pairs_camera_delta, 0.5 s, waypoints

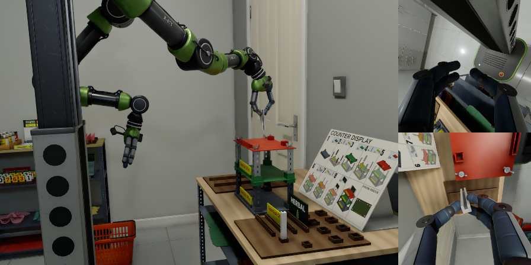R 269 -89 1461, 4 99 14, -98 6 -17, 5, tips 0 -12 145, 12 12 147, -12 9 146. L -271 110 1280, -5 83 -56, -36 50 78, 17, tips 0 18 145, 12 -16 146, -12 -16 146. Base. Camera 474, -3 -99 -14

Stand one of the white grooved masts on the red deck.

R: position x=+2 y=-1 z=-8 rotation rx=-0.2 ry=+0.5 rz=+0.5 grip=-5 thumb thumb_x=+0 thumb_y=+9 thumb_z=-4 index index_x=+0 index_y=-14 index_z=-6 middle middle_x=+0 middle_y=-2 middle_z=-1 | L: position x=+1 y=+0 z=-3 grip=+1 thumb thumb_x=+0 thumb_y=+1 thumb_z=+0 index index_x=+0 index_y=-1 index_z=+0 middle middle_x=+0 middle_y=+0 middle_z=+0 | base forward=+0 left=+0 turn_left=+0.0
